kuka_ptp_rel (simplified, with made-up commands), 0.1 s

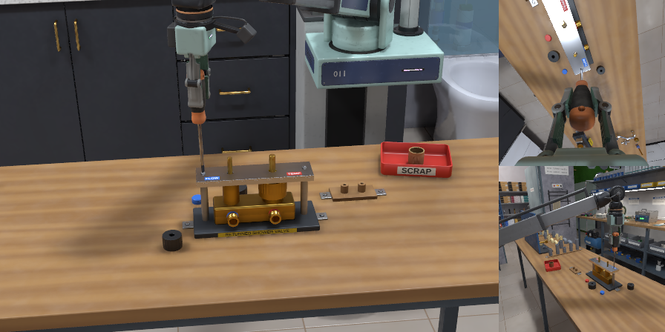R joints 30 108 245 245 0 -107 78, 832 -457 274, 0 0 -100, 95 -32 0, 30. Torso joints 503. Base. Camera 2130 -461 798, -89 6 -46, 8 100 -2

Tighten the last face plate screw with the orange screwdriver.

PTP_REL {A1 0.01, A2 0.04, A3 0.2, A4 0.2, A5 -0.03, A6 -0.13, A7 -12.22}
GRIP(21.2)
